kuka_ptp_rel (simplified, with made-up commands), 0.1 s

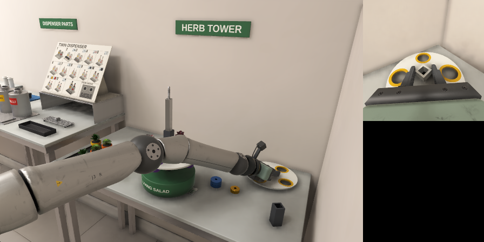R joints 13 85 -31 35 140 5 73, 885 -366 29, 81 -42 -41, -47 -88 -1, 42. Torso joints 437. Base. Camera -58 -470 560, 82 45 -35, 49 -87 2

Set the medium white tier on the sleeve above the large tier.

PTP_REL {A1 -1.45, A2 -4.52, A3 -0.26, A4 5.99, A5 -0.79, A6 2.74, A7 -0.48}
GRIP(31.8)
